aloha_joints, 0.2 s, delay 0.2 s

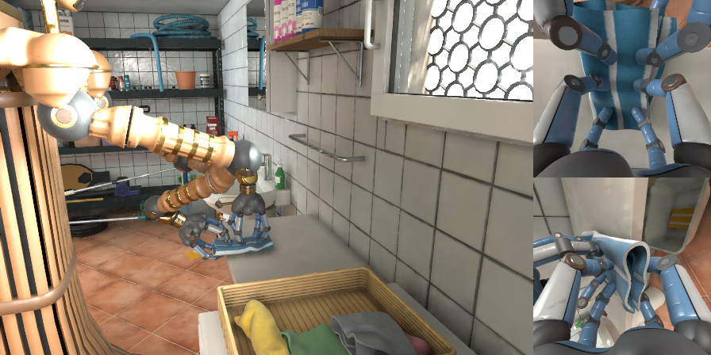R joints 0 75 -134 121 18 -107 8, 492 50 17, 80 -4 -60, -39 72 -57, 46, tips 0 -34 177, 33 0 176, 0 32 176, -31 0 176. L joints 34 54 -90 106 55 -99 23, 587 40 35, 0 0 -100, -70 72 0, 64, tips 0 42 179, 42 0 179, 0 -42 179, -42 0 179. Torso joints 359. Base. Camera 253 -1242 611, 29 92 -25, 95 -30 -1
[0.600, 0.951, -1.573, 1.855, 0.966, -1.729, 0.406, 0.33, 0.000, 0.042, 0.179, 0.042, 0.000, 0.179, 0.000, -0.042, 0.179, -0.042, 0.000, 0.179, -0.007, 1.310, -2.338, 2.116, 0.316, -1.861, 0.134, 0.24, 0.000, -0.034, 0.177, 0.033, 0.000, 0.176, 0.000, 0.032, 0.176, -0.031, 0.000, 0.176, 0.359, 0.000, 0.000, 0.000]

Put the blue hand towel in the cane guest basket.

[0.589, 0.965, -1.547, 1.859, 0.987, -1.749, 0.408, 0.33, 0.000, 0.042, 0.179, 0.043, 0.000, 0.179, 0.001, -0.042, 0.178, -0.043, 0.001, 0.179, -0.008, 1.310, -2.336, 2.121, 0.318, -1.867, 0.134, 0.07, 0.000, -0.022, 0.173, 0.018, 0.000, 0.171, 0.000, 0.017, 0.171, -0.015, 0.000, 0.171, 0.359, 0.000, 0.000, 0.000]
